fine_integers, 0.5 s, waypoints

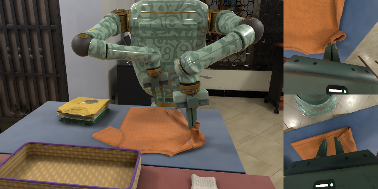R 286 -19 53, 0 20 -98, 1 98 20, 24. L 549 112 65, 0 12 -99, -17 98 12, 3. Base. Camera 1334 49 437, -94 -13 -32, -14 99 0
28635,-1892,5311,208,31240,3117,2410,54881,11237,6543,-2719,31104,1844,252,0,0,0

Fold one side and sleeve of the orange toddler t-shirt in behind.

28644,-1899,5307,208,31241,3127,2410,54910,6026,6398,409,30558,3161,214,-1,-4,-1
